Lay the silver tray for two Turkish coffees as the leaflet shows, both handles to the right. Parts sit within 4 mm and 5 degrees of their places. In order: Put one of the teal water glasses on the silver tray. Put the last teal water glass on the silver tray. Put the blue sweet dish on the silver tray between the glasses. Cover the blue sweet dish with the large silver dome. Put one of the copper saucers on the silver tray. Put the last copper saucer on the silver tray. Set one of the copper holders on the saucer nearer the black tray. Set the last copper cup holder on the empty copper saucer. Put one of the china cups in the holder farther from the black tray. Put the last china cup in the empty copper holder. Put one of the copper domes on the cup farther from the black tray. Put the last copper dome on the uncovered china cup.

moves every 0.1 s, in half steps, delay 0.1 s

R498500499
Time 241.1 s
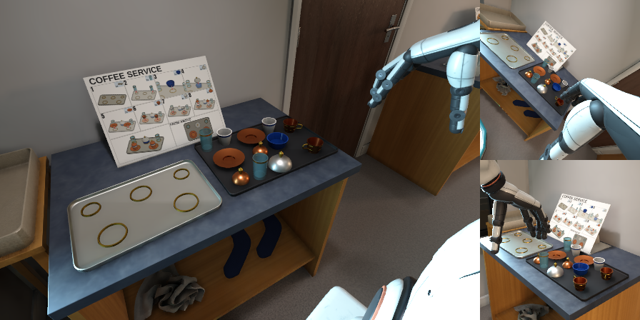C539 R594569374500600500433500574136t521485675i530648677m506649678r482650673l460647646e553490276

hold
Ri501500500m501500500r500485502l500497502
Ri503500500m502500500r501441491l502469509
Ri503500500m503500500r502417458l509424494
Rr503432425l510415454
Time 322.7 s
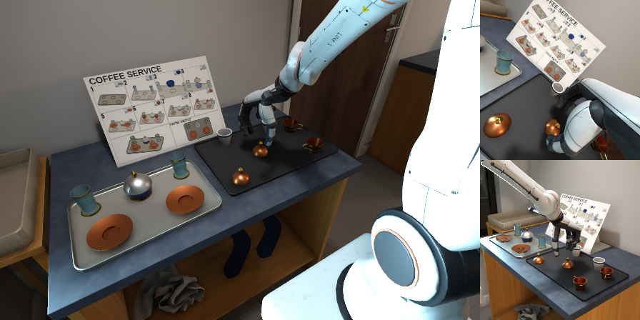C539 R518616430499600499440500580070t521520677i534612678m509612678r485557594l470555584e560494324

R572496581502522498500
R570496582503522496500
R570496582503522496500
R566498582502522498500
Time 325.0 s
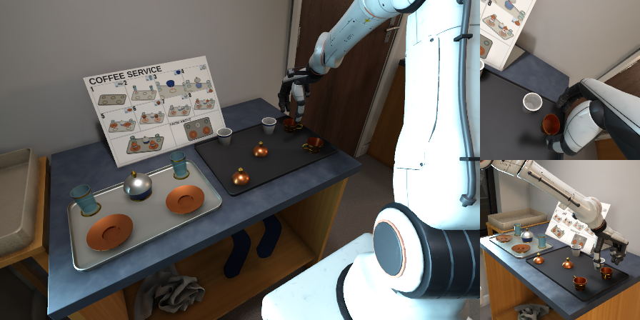C539 R550619469500600500467500594070t521520677i534612678m509612678r485557594l470555584e565505348

R500534498
R502534498
R502526498
R501520496t500503500i500497500m500497500
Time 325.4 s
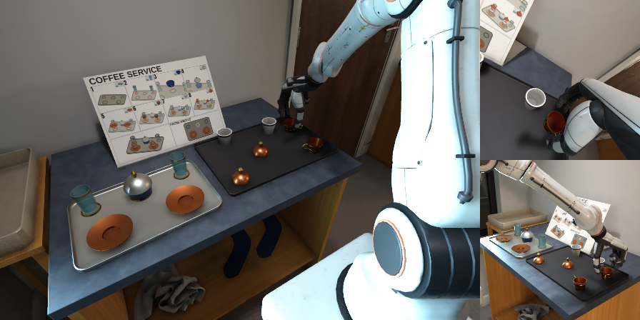C539 R550627469500600499467501594070t521520677i534612678m509612678r485557594l470555584e565508351

R500512498t500505500i500495500m500495500
R500508498t500505500i500495500m500495500
R500504498t500505500i500495500m500495500
Rt500504500i500495500m500495500
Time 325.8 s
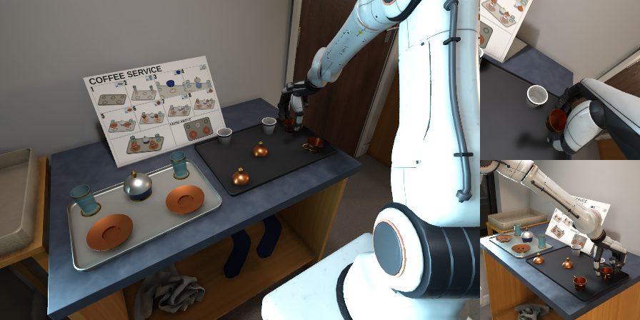C539 R550629469500600500467500594060t521525677i534607678m509607678r485557594l470555584e565508352

Rt500504500i500495500m500495500
Rt500504500i500495500m500495500
Rt500504500i500495500m500495500
Rt500505500i500495500m500495500
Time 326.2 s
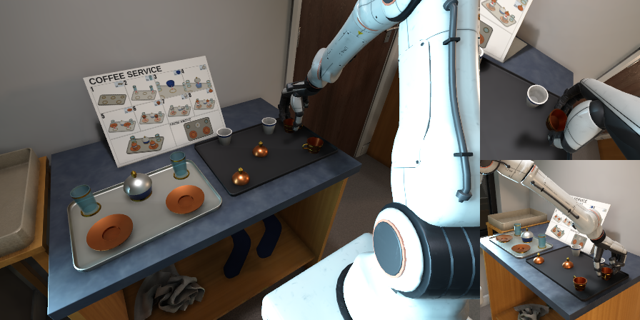C539 R550629469500600500467500594050t521530677i534601678m509601678r485557594l470555584e565508352

Rt500503499i500499499m500499499
Rt500509498i499497499m500497498r500500497l501500498
R498494498t501515497i499494499m500494498r500500496l501501496
R498480498t501515497i499493499r500500496
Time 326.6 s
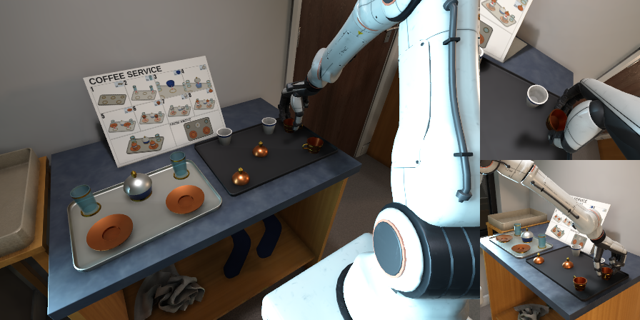C539 R550629469500600500467500594047t521531676i534600678m509600678r486557591l470556582e565508352

R497462495t501515497i499492498m500492498r500500496l501501496
R487438483500494500500r500501496l501501497
R473424469500486500500r500501496l501501497
R455430449500480500500i499492499r500501496l500501497
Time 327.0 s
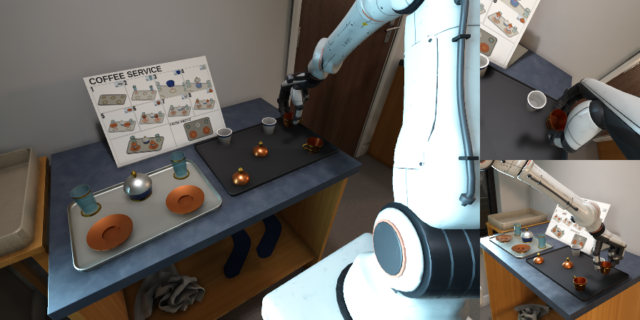C539 R547618465500600500462500593046t521532676i534599678m509599678r486558586l470557578e564504345

R439448434500478500500
R428470426498476500500m499492498r500501496l500501497
R427486421498476502500
R426498419498476502500r500501497l500501497
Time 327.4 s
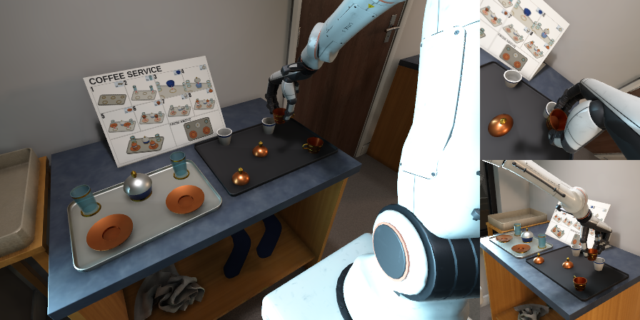C539 R533610450501600501447500585046t521532676i534599678m509599678r486559582l469559574e562497333

R426504419498476502500
R424506419498476502500r499502498
R426508419498476502500
R426508419498476502500
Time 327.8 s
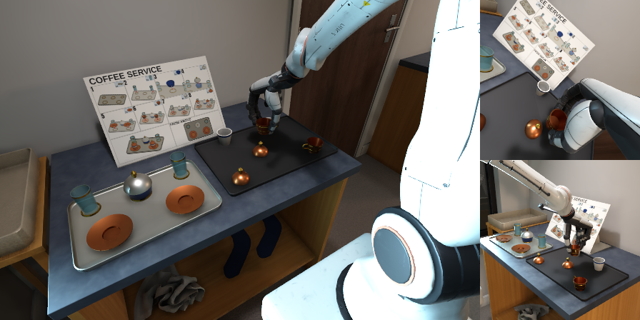C539 R516612433501600501433500574046t521532676i534599678m509599678r486560580l469559572e559494324

R425508421498476502500
R424508419498476502500
R426508419498476502500
R426506419498476502500
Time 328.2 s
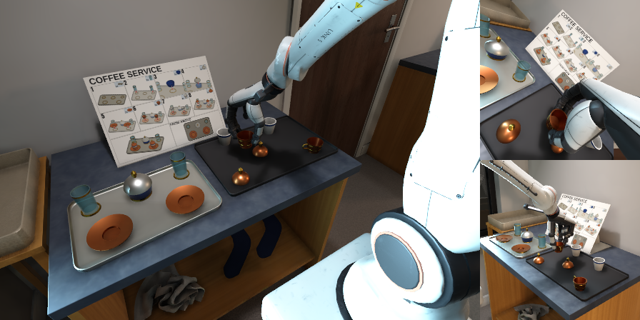C539 R502613418501600501423500563046t521532676i534599678m509599678r485560580l469559572e558493319

R426508419498474502500
R427506421498476502500
R427508421498476502500
R427508421498476502500
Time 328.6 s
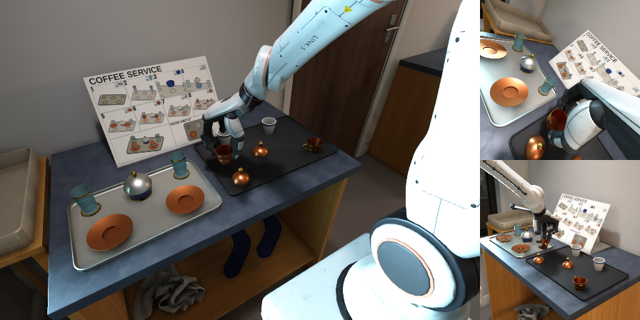C539 R486615401501600501412501548046t521532676i534599678m509599678r485560580l469559572e556492314

R425508421498476502500
R429506424499478504500
R432510426499478504500
R439512434498482502500
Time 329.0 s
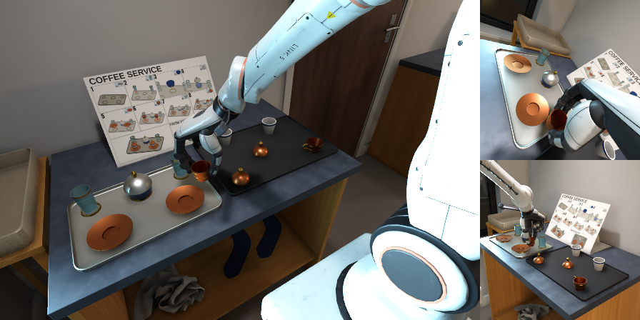C539 R469617383501600501405500530046t521532676i534599678m509599678r485560580l469559572e553492312

R451512448498488502500
R468512464
R482512476
R492508490
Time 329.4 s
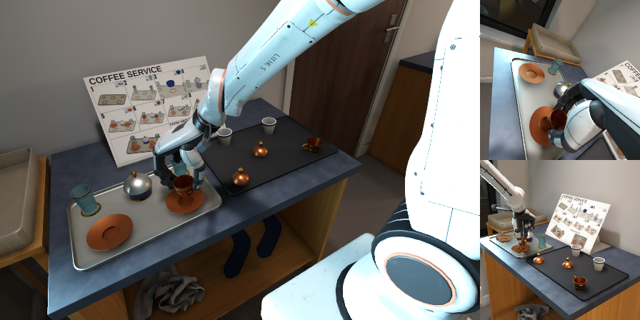C539 R461621374501600500403501525046t521532676i534599678m509599678r485560580l469559572e550492312

R498502498500498502500
hold
R502496500
R502498500
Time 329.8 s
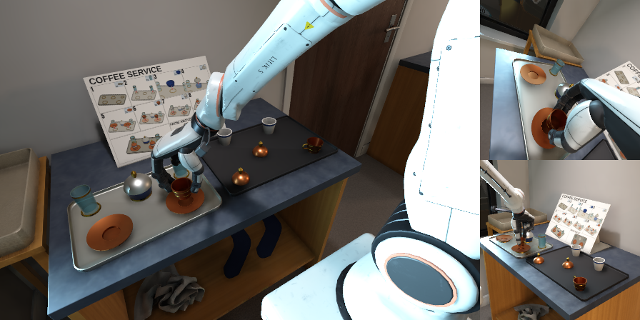C539 R460621374500600500403500524046t521532676i534599678m509599678r485560580l469559572e550492313

R502506500
R502516498
R502522498
R504524499
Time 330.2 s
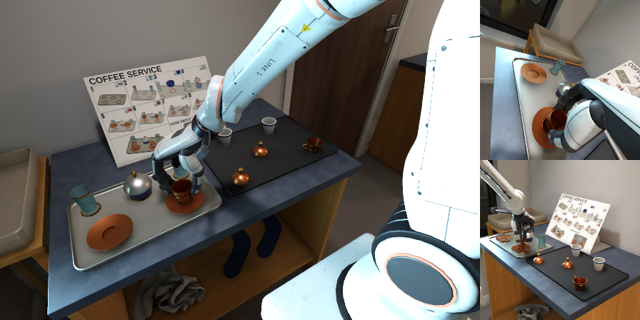C539 R460624374500600500403500524046t521532676i534599678m509599678r485560580l469559572e548493314

R502518498
R502512500
R502508500
hold
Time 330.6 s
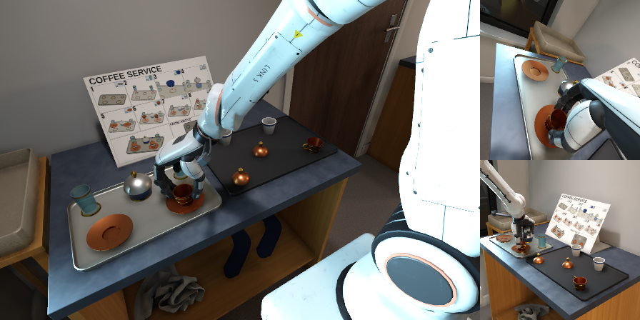C539 R460628374500600500403500524046t521532676i534599678m509599678r485560580l469559572e547493316

R502500498
hold
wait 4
R504498501
hold
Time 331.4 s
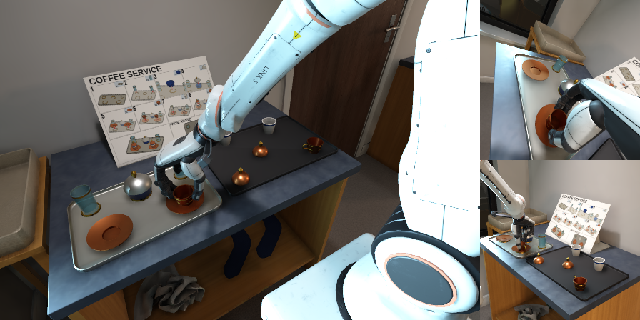C539 R460628374500600500403500524046t521532676i534599678m509599678r485560580l469559572e547493316

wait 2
Rt500507499i500496499m500496499
Rt500499500i500499500m500499500
Ri500501500m500501500
Rt500499500i500502500m500502500
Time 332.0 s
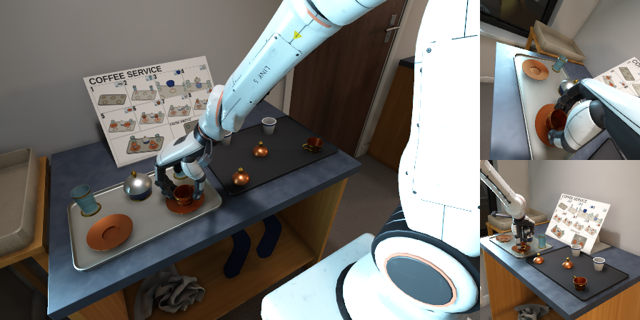C539 R461628374500600500403500524048t521530676i534599678m509599678r485560580l469559572e547493316

Rt500499500i500503500m500503500
Rt500498500i500503500m500503500
Rt500493500i500509500m500508500r500500504l501498503
Rt500494500r500498505l501496505
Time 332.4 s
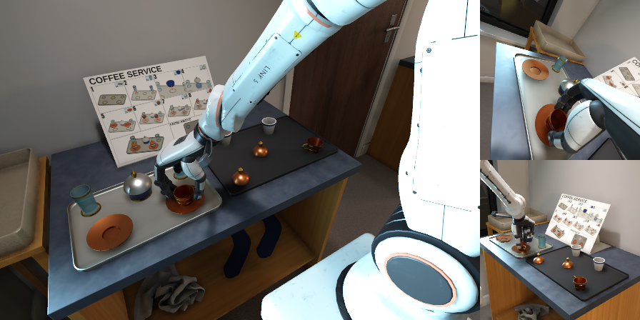C539 R461628374500600500403500524054t521528676i534603678m509603678r485560580l469559572e547493316

Rt500497500i500505500r501496506l501497507
Rr500498507l500499504
Rr500499506l501500503
Rr500501505l501500502
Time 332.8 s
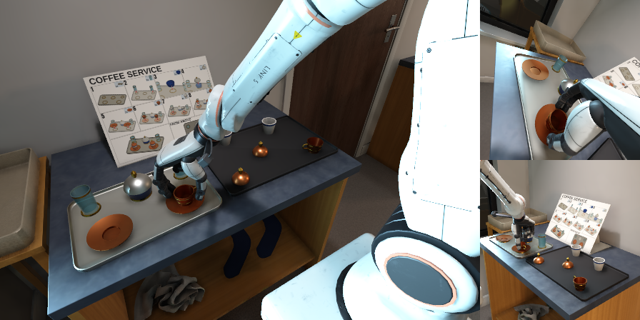C539 R461628374500600500403500524065t521523676i534610678m509609678r486557587l469556579e547493316

R502490500r500500503l501500502
R502476500r500500503l500500503
R519462510500506500500
R547456523500512500500l500500502
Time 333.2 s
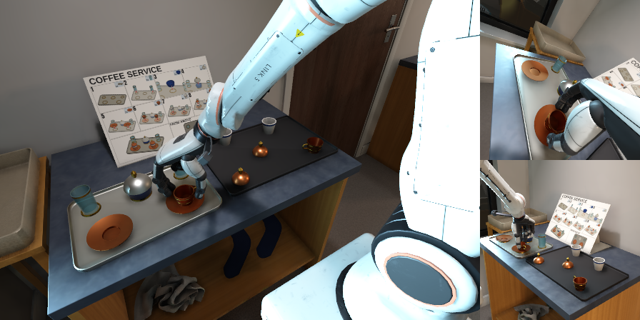C539 R461625374500600500403500525065t521524676i534610678m509610678r486557593l469555583e550492313

R572462538500522500500
R587476547500536500500l501500501
R592486552498544500500t500497500i500502500m500503500
R594492552500546498500
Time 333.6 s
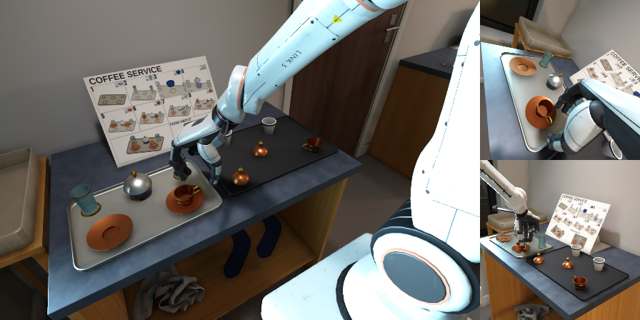C539 R476618383499600500410499544065t521524676i534610678m509610678r486557594l470555584e558490306

R594496552500546498500
R594498552500544498500
R594500552501544496500
R596500553501546496500
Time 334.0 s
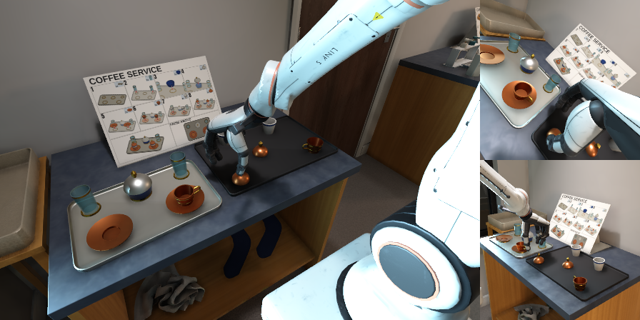C539 R496617394498600499430499571070t521521676i534612678m509612678r486557594l470555584e562490301

R592500552503546496500
R590500551503544496500
R587500549500540498500
R588500549500540498500
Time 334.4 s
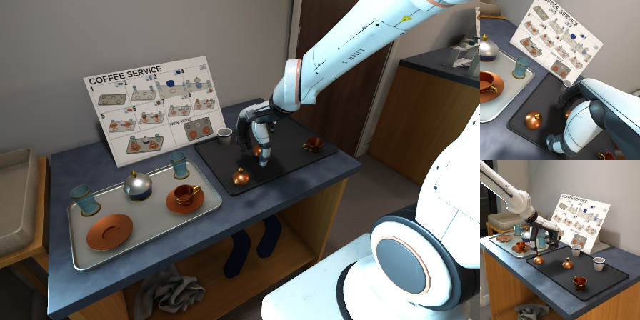C539 R515616405499600500457500590070t521521676i534612678m509612678r486557594l470555584e563490300

R587500547501540496500
R587500547501540496500
R588498549501540496500
R592496552501542496500
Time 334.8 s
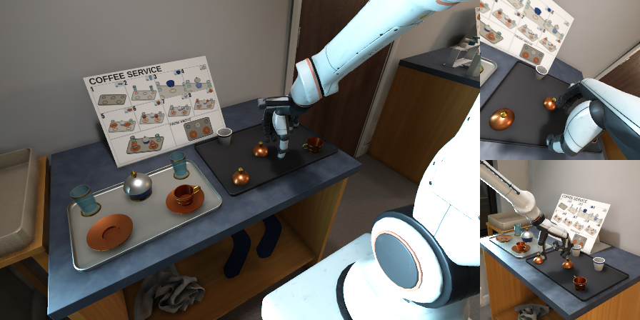C539 R532616415498600499486501599070t521521676i534612678m509612678r486557594l470555584e563490303

R596496553503546496500
R594496552503546496500
R592498550501544496500
R581500546501536496500
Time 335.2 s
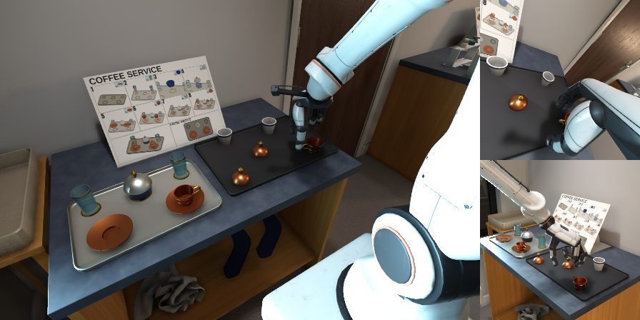C539 R552616426499600500519501598070t521521676i534612678m509613678r486557594l470555584e563491311

R566502537501524496500
R548506527501514496500
R532510516502508498500
R515508507
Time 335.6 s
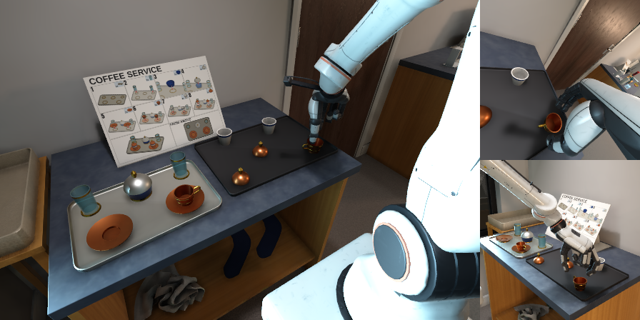C539 R565618433499600499535501594070t521521676i534612678m509613678r486557594l470555584e563492318

R506502501
R500498500500500498500
R500498500
hold
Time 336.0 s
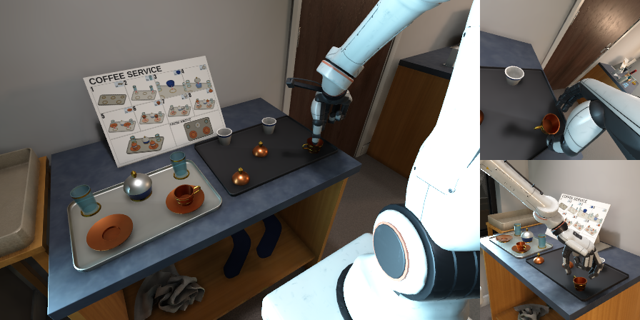C539 R566618434499600500535500594070t521521676i534612678m509613678r486557594l470555584e563492318

hold
R500508498
R500522500
R500532500
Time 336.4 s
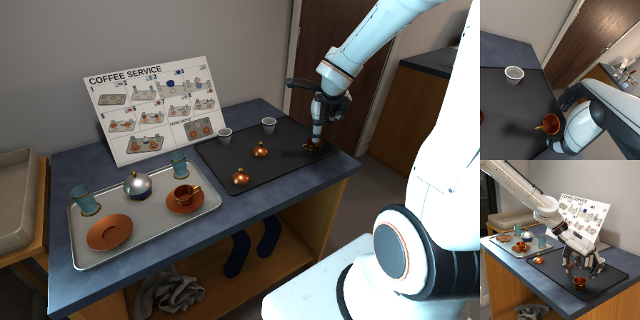C539 R566619434500600500535500594070t521521676i534612678m509613678r486557594l470555584e563492319

R500536498
R500532498
R500524498t500502500i500498500m500498500
R500514498t500506500i500494500m500494500
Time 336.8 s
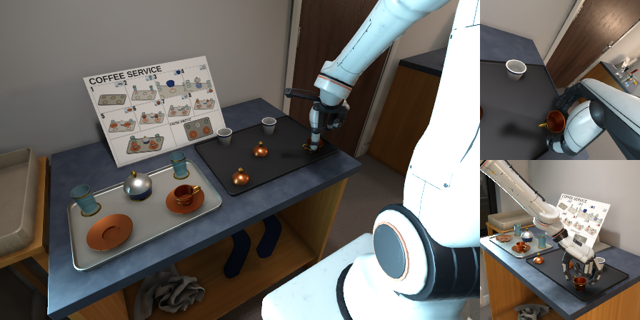C539 R566627434500600500535500594070t521521676i534612678m509612678r486557594l470555584e563494324

R500510498
Rt500504500i500494500m500494500
Rt500504500i500494500m500494500
Ri500494500m500494500
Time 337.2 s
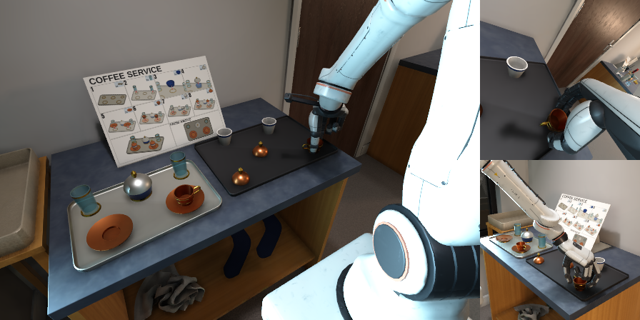C539 R566629434500600500535500594058t521526677i534605678m509606678r486557594l470555584e563494326

Rt500504500i500494500m500494500
Rt500504500i500494500m500494500
Rt500499500i500499500m500494500
Rt501504499i499497499m500498499r500500499
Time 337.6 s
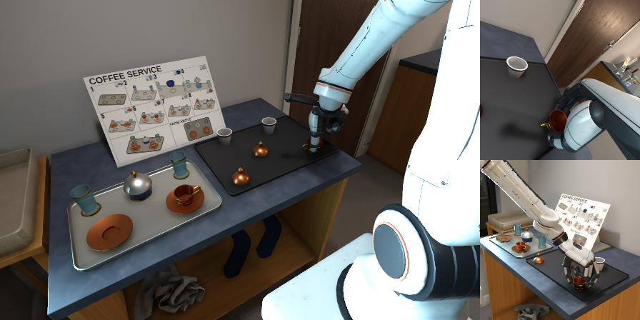C539 R566629434500600500535500594049t521529677i534599679m509599679r486557594l470555584e563494325

Rt501511498i499495498m500497498r500500496l500501497
R500498498t501518497i499493498m500495497l501500496
R497488493r500500496l501501496
R490474486500498500500i499492498m500493498r500500496l501501496
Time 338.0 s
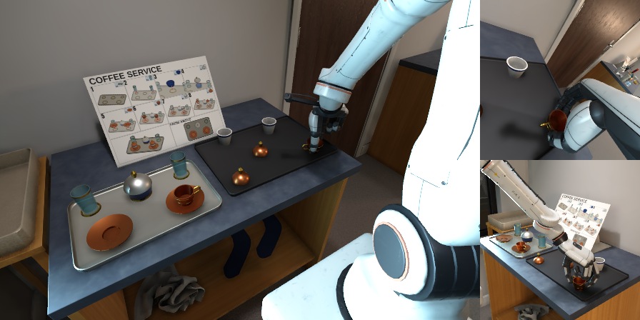C539 R566629434500600500535500594046t522530676i534598678m509598678r486557590l470556581e563494325

R472470464500486500500r500500496
R454474443500474500500r500501496l500501497
R454484441500470500500r500501496l500501497
R462492454500472500500
